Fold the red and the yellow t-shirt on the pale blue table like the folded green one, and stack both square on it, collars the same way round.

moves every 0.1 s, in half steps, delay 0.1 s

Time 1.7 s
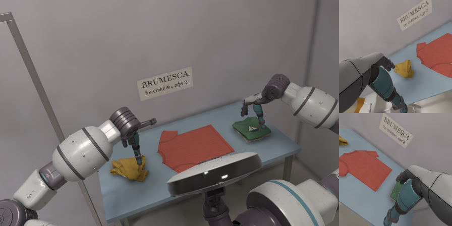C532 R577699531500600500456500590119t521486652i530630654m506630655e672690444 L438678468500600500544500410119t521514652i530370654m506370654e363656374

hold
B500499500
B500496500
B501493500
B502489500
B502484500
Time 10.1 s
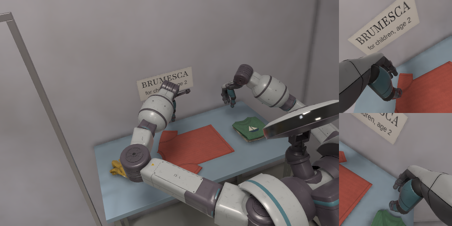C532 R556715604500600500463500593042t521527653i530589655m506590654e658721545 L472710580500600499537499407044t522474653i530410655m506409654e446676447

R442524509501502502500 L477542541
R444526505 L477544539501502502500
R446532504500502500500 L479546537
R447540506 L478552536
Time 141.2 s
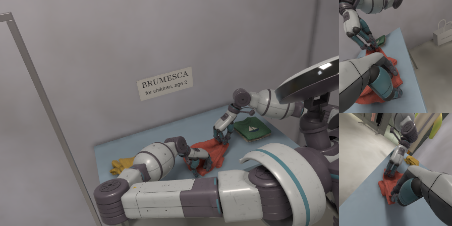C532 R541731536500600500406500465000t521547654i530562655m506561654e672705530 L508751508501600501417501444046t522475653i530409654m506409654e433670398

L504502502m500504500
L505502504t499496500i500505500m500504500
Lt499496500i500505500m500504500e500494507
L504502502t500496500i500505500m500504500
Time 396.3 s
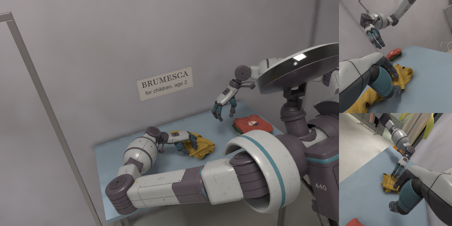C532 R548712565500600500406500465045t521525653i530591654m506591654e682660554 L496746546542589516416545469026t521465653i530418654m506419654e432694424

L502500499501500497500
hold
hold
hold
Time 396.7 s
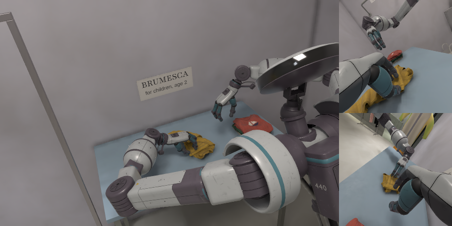C532 R548712565500600500406500465045t521525653i530591654m506591654e682660554 L496745546544589516417546469026t521465653i530418654m506419654e432694424

hold
L500508500
L500514500
L500520500
L498518501
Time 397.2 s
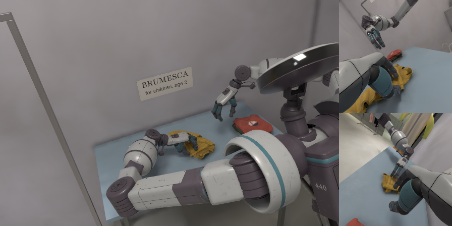C532 R548712565500600500406500465045t521525653i530591654m506591654e682660554 L496748546544589516417546469026t521465653i530418654m506419654e433695424

L500512500
hold
Lt500502501
hold
Lt500503501
hold
Lt500504501
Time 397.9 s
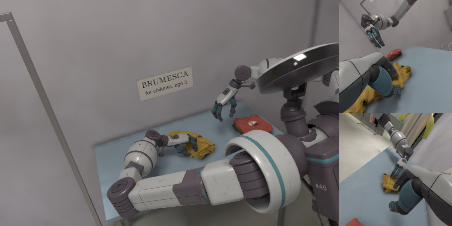C532 R548712565500600500406500465045t521525653i530591654m506591654e682660554 L496749546543589516417546469025t521464653i530418654m506419654e433696424

hold
hold
Lt500504501
Lt500505501
hold
hold
hold
Lt500506501
hold
hold
hold
hold
Lt501506501
hold
Lt501507501
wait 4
L495506496t500507501
L488506493
L479506490
L471506488e494492487
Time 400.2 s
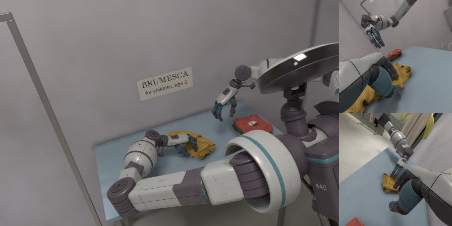C532 R548712565500600500406500465045t521525653i530591654m506591654e682660554 L495749545543589516417546469025t522465653i530418654m506419654e433696423

L463506483e492490484
L460504483t500508502
L459504481
L459504481
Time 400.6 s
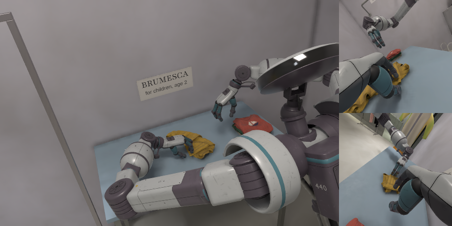C532 R548712565500600500406500465045t521525653i530591654m506591654e682660554 L488748542544589516417547469026t522465653i530418654m506419654e431694419

L458506479
L459506481t499507501
L462506482e495490484
L466506484
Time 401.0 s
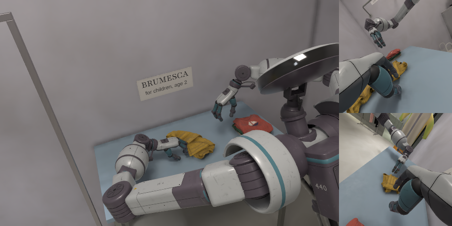C532 R548712565500600500406500465045t521525653i530591654m506591654e682660554 L481748538544588517417547469026t522465654i530418654m506419654e430693416

L474506489
L483506492
L490506495
hold
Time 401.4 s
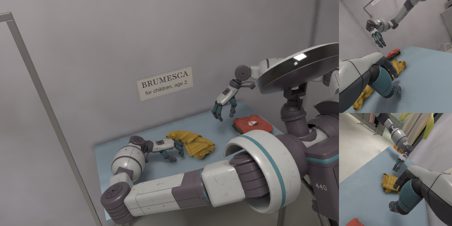C532 R548712565500600500406500465045t521525653i530591654m506591654e682660554 L476748536544588516417547469026t521465653i530418654m506419654e430692414

hold
Lt500508501
L497504499
L493498507
L485486517498500501500
L476470532498500504500
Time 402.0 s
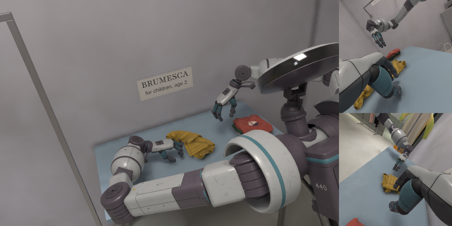C532 R548712565500600500406500465045t521525653i530591654m506591654e682660554 L475748537543589516417546469029t522469654i530418654m506419654e430692416

L471456543499500506500t500499500
L467448548499500506500t500495499e500474545
L467448545498500504500t500494499e500472545
L473458536498500504500t500495499e502476537
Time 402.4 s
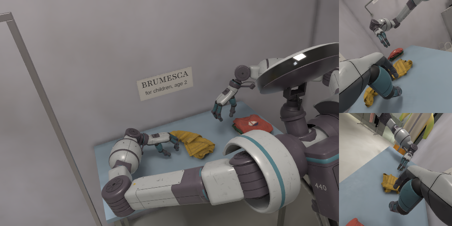C532 R548712565500600500406500465045t521525653i530591654m506591654e682660554 L469739545541590515416543469030t521469654i530418654m506419654e430688424

L483474525
L490488514
L498498504
hold
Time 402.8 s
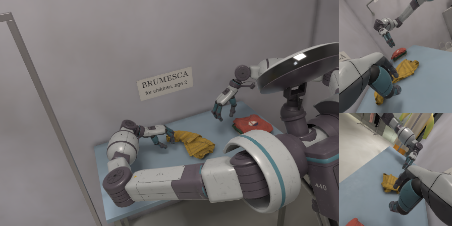C532 R548712565500600500406500465045t521525653i530591654m506591654e682660554 L466734550540591514415542469027t521466653i530418654m506419654e431686428

hold
R491502501 L494498502
R481506503 L489496505
R463510505502498499500 L481492508
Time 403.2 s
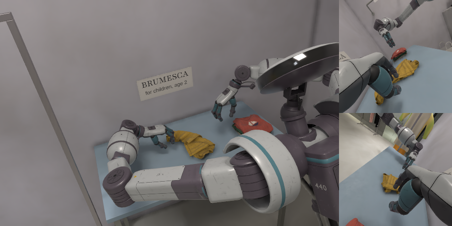C532 R547712565500600500406500465045t521525653i530591654m506591654e680660554 L465734550540591514415542468026t522466653i530418654m506419654e431686428

R451514508502498496500 L475490509
R438518507 L468486513502500499500
R432520506502498496500e432502520 L463486517
R429522505502498496500e427500519 L463488517501500497500
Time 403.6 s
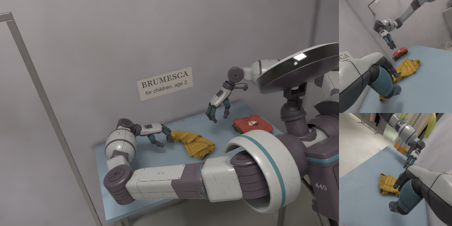C532 R537715566502600501407502464045t521525653i530591654m506591654e668661558 L459732552540590515415543469026t522466653i530418654m506419654e432685432

R431522507502498496500e425502517 L464488518
R431526504502498496500e428508513 L464492518501500497500
R435528502502498496500e428510511 L464494518
R432526499502498496500e429506508 L463496519502500499500
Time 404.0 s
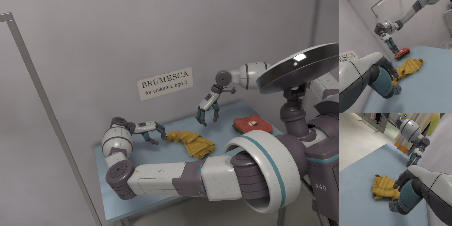C532 R523720567506600502407506463045t521525653i530591654m506591654e652662561 L452729556542589515416545469026t522466653i530418654m506419654e433685438

R432528499502498496500e423506507 L461500521502498499500
R427530497504498495500e421510503 L460502523501498497500
R427532497504498495500e417510501 L459502524501500497500
R428534496502496496500e422508498 L460500526501500497500
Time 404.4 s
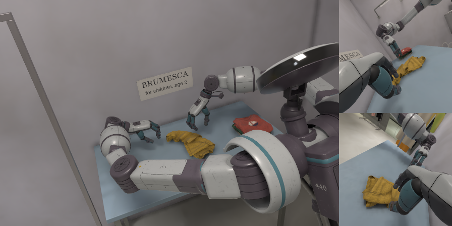C532 R509726567509600503408510462045t521525653i530591654m506591654e636664562 L444729560544588516417547469026t522466653i530418654m506419654e437684446

R435536495503496498500 L461502525501500497500
R444540494503498498500 L466500522501500497500
R454544492502498496500 L473500517
R468550495 L480506510500500500500
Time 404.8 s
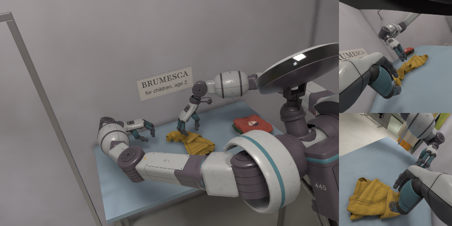C532 R496733566512599505409513460045t521525653i530591654m506591654e622667561 L437729565547587517419550470026t522466653i530418654m506419654e443682458

R478548495 L487512506
R487542499503500501500 L491512504
R493528497 L495508503
R497514499
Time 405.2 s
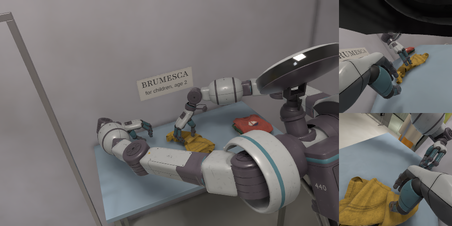C532 R492743565513599505410514459045t521525653i530591654m506591654e618672560 L434731566547587517419550470026t522466653i530418654m506419654e446682463

hold
R500500500
hold
hold
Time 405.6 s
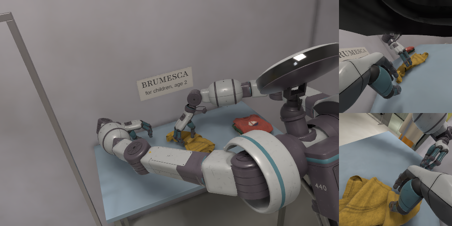C532 R491744565513599506410514459045t521525653i530591654m506591654e618672560 L434732566546587517419549470026t522466653i530418654m506419654e446682463

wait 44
R498506501501498494500e487488499
R498510504505496490500
R496512505506496487500
R498514504506496487500
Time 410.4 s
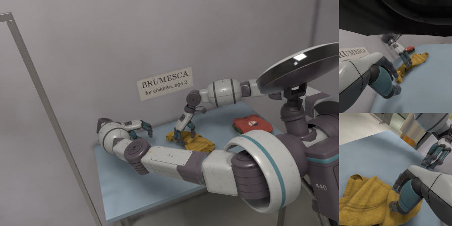C532 R491745566517598508411519458045t521525653i530591654m506591654e614670559 L434731566546587517419549470026t522466653i530418654m506419654e446682463

hold
R498502501502498496500
hold
hold
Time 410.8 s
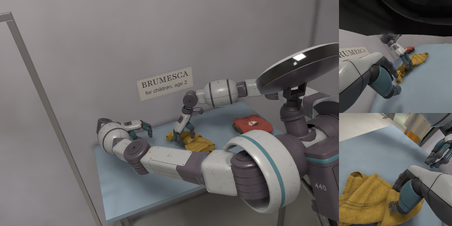C532 R491746566522597511413524457045t521525653i530591654m506591654e611670559 L434732566546587517419549470026t522466653i530418654m506419654e446682463

hold
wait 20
R503500501t500501500i500499500m500499500
R504502502t500504500i500496500m500496500
R504502502t500508500i500492500m500492500
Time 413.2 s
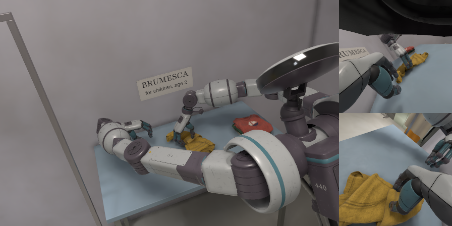C532 R492746566522597511413524457043t521526653i530590654m506590654e611670559 L434732566546587517419549470026t522466653i530418654m506419654e446682463

R504502502t500506500i500494500m500494500
R506500501t501510498i500493498m500497499
R506502501t502522495i500486496m500494498
R504502502t503530491i500481494m500491497
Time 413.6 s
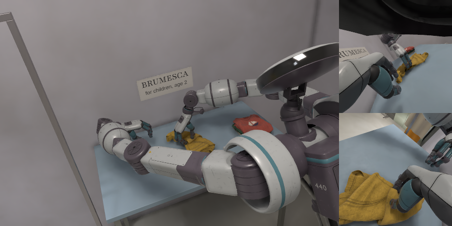C532 R493747567522597511413524457022t522539651i530579653m506583653e612670559 L434732566546587517419549470026t522466653i530418654m506419654e446682463

R504502502m500491497
R504500502t501515494i500490497m500492498
R504500502t501508498i500493499m500496500
R503500501t500503500i500495500m500499501
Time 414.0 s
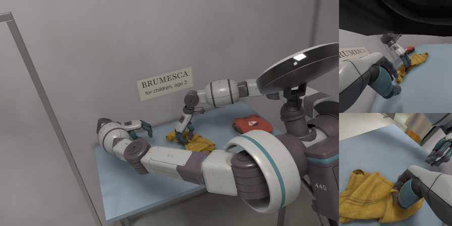C532 R493747567522597511413524457000t523554648i530571651m506573651e613670559 L434732566546587517419549470026t522466653i530418654m506419654e446682463

Rt500499502i499497501m500500502
Rt499497502i499498501
Rt499495502i500499500
Rt500495502i500500501m500499501
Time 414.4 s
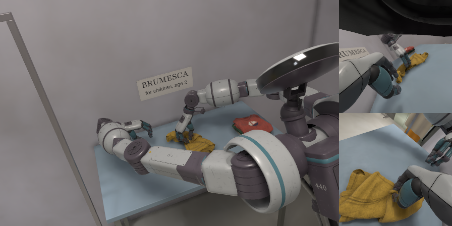C532 R494747567522597511413524457001t522550650i529570653m506573653e613670559 L434732566546587517419549470026t522466653i530418654m506419654e446682463

Rt500495502m500500501
Rt500496502i500502501
Rt499493502i500505501m500503501
Rt500491501i500508501m500506501
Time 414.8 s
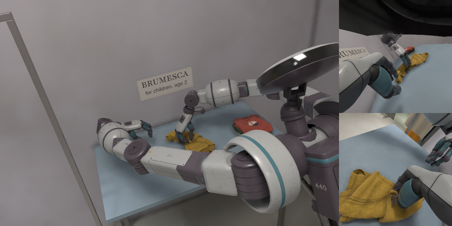C532 R494747567522597511413524457008t522544653i530572654m506573654e613670559 L434732566546587517419549470026t522466653i530418654m506419654e446682463

Rt500491501i500508501m500507501
Ri500505500
hold
hold
